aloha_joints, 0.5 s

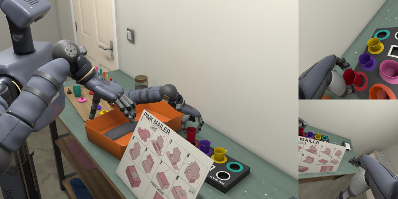R joints 89 54 -50 122 -99 100 -132, 459 -201 1321, 0 0 -100, 97 26 0, 96, tips 15 -12 123, 21 106 124, 4 106 125, -13 107 122, -28 104 102. L joints 32 26 -20 90 9 -84 43, 626 309 992, 1 -1 -100, -89 -45 0, 40, tips 15 -18 124, 24 -73 125, 6 -74 125, -10 -43 56, -22 -42 51. Torso joints 832. Base. Camera 796 -971 1783, -25 86 -44, 96 27 -2
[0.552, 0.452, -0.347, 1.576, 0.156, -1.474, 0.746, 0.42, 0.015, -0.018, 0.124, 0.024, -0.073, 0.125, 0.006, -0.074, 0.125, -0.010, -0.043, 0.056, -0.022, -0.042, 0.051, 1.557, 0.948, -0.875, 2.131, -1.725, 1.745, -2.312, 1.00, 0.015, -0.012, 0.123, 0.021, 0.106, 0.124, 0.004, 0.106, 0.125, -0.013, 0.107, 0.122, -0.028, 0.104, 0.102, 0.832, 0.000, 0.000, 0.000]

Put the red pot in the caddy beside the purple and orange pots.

[0.543, 0.446, -0.357, 1.557, 0.144, -1.446, 0.756, 0.27, 0.016, -0.030, 0.122, 0.023, -0.067, 0.124, 0.006, -0.069, 0.123, -0.010, -0.042, 0.056, -0.022, -0.042, 0.051, 1.557, 0.948, -0.875, 2.132, -1.725, 1.745, -2.311, 1.00, 0.015, -0.012, 0.123, 0.021, 0.106, 0.124, 0.004, 0.106, 0.125, -0.013, 0.107, 0.122, -0.028, 0.104, 0.102, 0.832, 0.000, 0.000, 0.000]
